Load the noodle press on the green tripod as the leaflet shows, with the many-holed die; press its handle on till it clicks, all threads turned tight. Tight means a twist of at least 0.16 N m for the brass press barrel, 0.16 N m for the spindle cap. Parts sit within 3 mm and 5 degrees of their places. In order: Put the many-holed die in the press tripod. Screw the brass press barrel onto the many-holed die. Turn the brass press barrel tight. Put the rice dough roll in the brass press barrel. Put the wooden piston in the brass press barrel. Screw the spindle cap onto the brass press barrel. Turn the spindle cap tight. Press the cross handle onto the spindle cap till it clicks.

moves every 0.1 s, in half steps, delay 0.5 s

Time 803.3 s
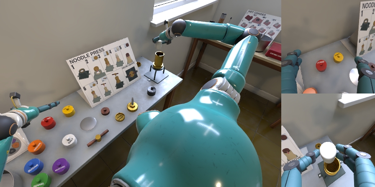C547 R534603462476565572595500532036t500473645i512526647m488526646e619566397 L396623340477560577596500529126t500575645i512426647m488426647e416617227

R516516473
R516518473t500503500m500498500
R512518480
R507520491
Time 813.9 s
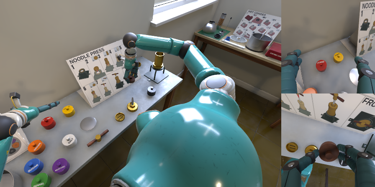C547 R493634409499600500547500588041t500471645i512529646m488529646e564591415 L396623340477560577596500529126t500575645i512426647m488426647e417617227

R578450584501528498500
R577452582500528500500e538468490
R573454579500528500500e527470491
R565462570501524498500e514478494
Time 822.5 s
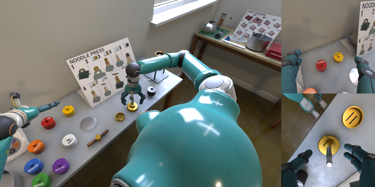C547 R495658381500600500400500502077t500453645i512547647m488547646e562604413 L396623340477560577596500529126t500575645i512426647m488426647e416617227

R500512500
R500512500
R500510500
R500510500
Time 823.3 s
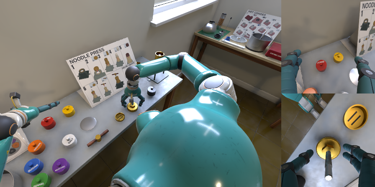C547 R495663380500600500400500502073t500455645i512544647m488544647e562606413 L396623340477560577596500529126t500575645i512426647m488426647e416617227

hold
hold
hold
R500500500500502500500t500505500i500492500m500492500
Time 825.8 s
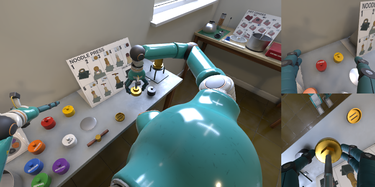C547 R501639392499600500404499474059t500461645i512538646m488537646e571592416 L396623340477560577596500529126t500575645i512426647m488426647e417617227

R547452598501424498500
R547452598501426498500
R547452598502426501500
R546454596502426501500e503476497
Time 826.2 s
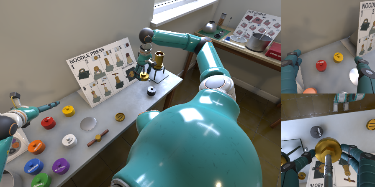C547 R511629412500600500431500427059t500461645i512538646m488537646e584585415 L396623340477560577596500529126t500575645i512426647m488426647e417618227

R545456592501428498500e495468496
R539466577502438499500e487474501
R529482560502452499500e490488499
R518504538502468499500
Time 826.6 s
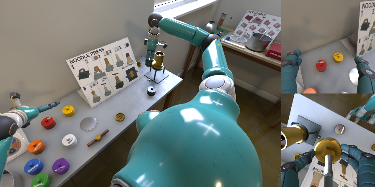C547 R522618434500600499480499402059t500461645i512538646m488537646e591580413 L396623340477560577596500529126t500575645i512426647m488426647e417618227

R511516522502484499500
R504516509501494498500
hold
hold
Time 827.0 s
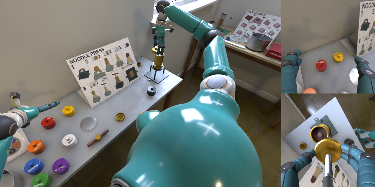C547 R531610453499600499530499405059t500461645i512538646m488537646e590575413 L396623340476560577596500529126t500575645i512426647m488426647e417617227

hold
R510510503
R517524505
R515526504
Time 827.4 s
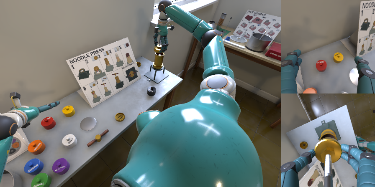C547 R534612459500600500545500411059t500461645i512538646m488537646e589575413 L396623340477560577596500529126t500575645i512426647m488426647e417617227

R508518502
R502512501500504500500
R500508500500510500500
R500506500500516500500
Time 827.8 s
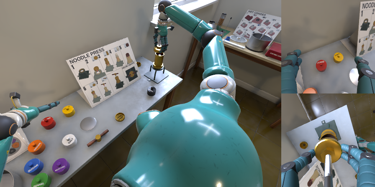C547 R535612459500600500545500411059t500461645i512538646m488537646e590575413 L396623340477560577596500529126t500575645i512426647m488426647e417617227

R500506500500520500500
R499506498500522500500
R499506498500522500500
R500504500500518500500
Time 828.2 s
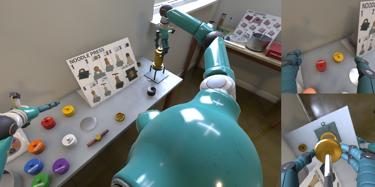C547 R537617460500600500544500410059t500461645i512538646m488537646e592577413 L396623340477560577596500529126t500575645i512426647m488426647e417617227

R502504501500512500500
R500502500
hold
hold
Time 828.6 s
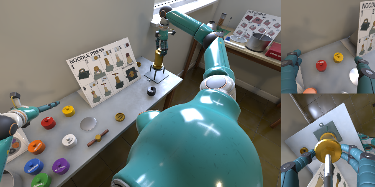C547 R537619460500600500531500405059t500461645i512538646m488537646e592577413 L396623340477560577596500529126t500575645i512426647m488426647e417617227

R498496499499506502500
R499498498502538501500
R499502498502572501500
R498504499500588500500
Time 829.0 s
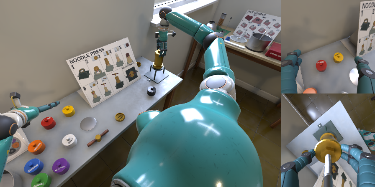C547 R537620460500600500521500402059t500461645i512537646m488537646e592578413 L396623340477560577596500529126t500575645i512426647m488426647e417617227

R498504499500590500500
R499506498500590500500
R499506498500592500500
R498504499500592500500
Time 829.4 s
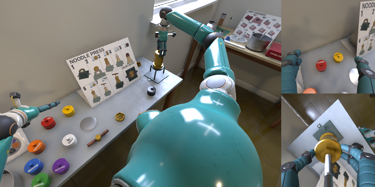C547 R537620460500600500510500400059t500461645i512537646m488537647e593578412 L396623340477560577596500529126t500575645i512426647m488426647e417617227

R498504499500590500500
R498504499500590500500
R498504499500592500500
R498502499502592501500
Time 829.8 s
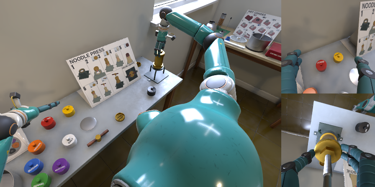C547 R537620460500600500447500415059t500461645i512537646m488537647e593578413 L396623340477560577596500529126t500575645i512426647m488426647e417617227

R498502499502590501500
R498502499500590500500
R498502499500592500500
R498502499500592500500
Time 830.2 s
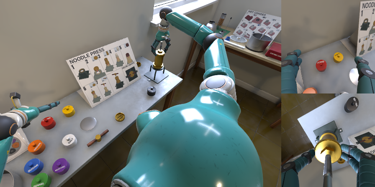C547 R537620460500600500405500468059t500461645i512537646m488537647e592579413 L396623340477560577596500529126t500575645i512426647m488426647e417617227

R498502499502590501500
R498504499502590501500
R498504499499592502500
R498502499499592502500
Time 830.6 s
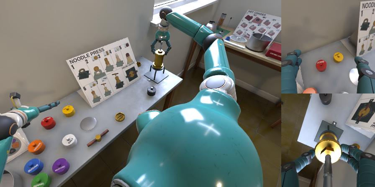C547 R537620460500600500406500534059t500461645i512537646m488537647e592580413 L396623340477560577596500529126t500575645i512426647m488426647e417617227

R498502499500592500500
R496504499502590501500
R498502499502590501500
R498502499502592501500
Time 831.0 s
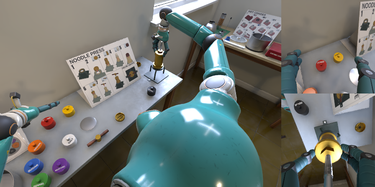C547 R537620460500600500448500585059t500461645i512537646m488537647e592580413 L396623340477560577596500529126t500575645i512426647m488426647e417617227

R498502499500592500500
R498504499500590500500
R498504499502590501500
R498504499502592501500
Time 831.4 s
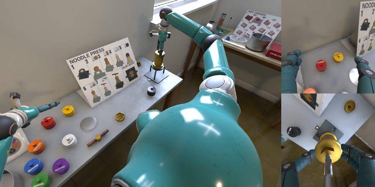C547 R537620460500600500513500599059t500461645i512537646m488537647e592581413 L396623340477560577596500529126t500575645i512426647m488426647e417617227

R498502499500592500500
R498504499500590500500
R498504499501590498500
R498502499501588498500
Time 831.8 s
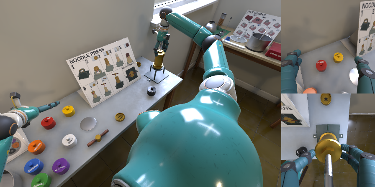C547 R537621460499600499573501569059t500461645i512537646m488537647e592581413 L396623340477560577596500529126t500575645i512426647m488426647e417617227

R498502499500560500500
R498502499500524500500
hold
hold
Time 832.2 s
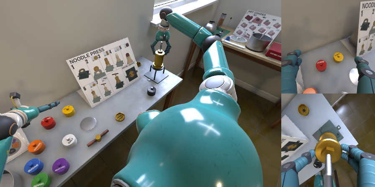C547 R537621460499600500600501507059t500461645i512538646m488537647e592582413 L396623340477560577596500529126t500575645i512426647m488426647e417617227

R500498500500500500500
hold
hold
hold
